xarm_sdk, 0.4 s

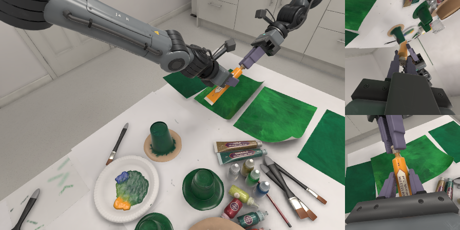R 466 -28 213, 18 73 -66, 97 -23 0, 34. L 478 38 243, -16 -86 -48, 65 -46 60, 19. Base. Camera 724 -496 659, -50 39 -77, 69 72 -9
right.set_servo_cartesian([466.1, -27.8, 213.1, 179.9, -48.3, 76.5])
right.set_gripper_position(308)
left.set_servo_cartesian([477.8, 38.1, 243.5, 128.7, 39.5, 16.6])
left.set_gripper_position(170)
base.move(0.0, 0.0, 0.0)

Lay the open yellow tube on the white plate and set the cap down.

right.set_servo_cartesian([466.0, -30.1, 212.1, 179.9, -48.3, 76.4])
right.set_gripper_position(284)
left.set_servo_cartesian([478.1, 40.6, 244.9, 128.6, 39.4, 16.5])
left.set_gripper_position(97)
base.move(0.0, 0.2, 0.0)
